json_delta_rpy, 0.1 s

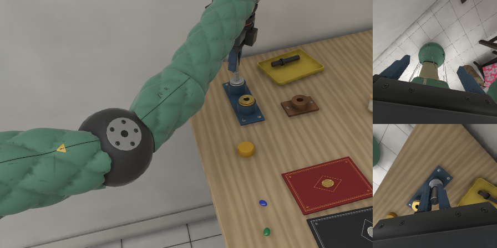R 1054 -283 892, -3 17 -98, 98 21 0, 14. L 443 39 1243, 0 0 -100, 0 -100 0, 110. Camera 361 -791 1438, 52 55 -65, 63 -76 -14

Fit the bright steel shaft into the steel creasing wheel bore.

{"right": {"position": {"x": 0.0, "y": -0.1, "z": -5.1}, "grip": 0.00}}
